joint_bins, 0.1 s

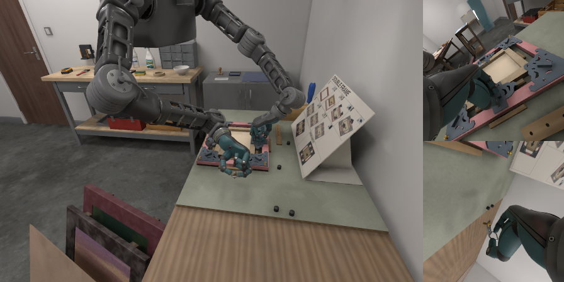R joints 33 49 -87 103 -25 -89 29, 453 -348 945, 26 -92 -29, 91 33 -23, 8, tips 18 30 107, 18 62 108, 7 45 63, -10 43 56. L joints 56 -2 -89 39 -84 87 53, 439 -8 892, -1 2 -100, 97 24 0, 7, tips 15 -36 124, 24 -58 125, 6 -58 125, -10 -43 56. Torso joints 550. Base. Camera 646 -840 1392, -41 75 -52, 89 45 -5

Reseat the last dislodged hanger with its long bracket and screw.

128 128 128 128 128 128 128 0 128 128 128 128 128 128 128 128 128 128 128 128 128 128 128 128 128 128 128 0 128 133 129 128 125 129 128 125 129 128 128 128 128 128 128 128
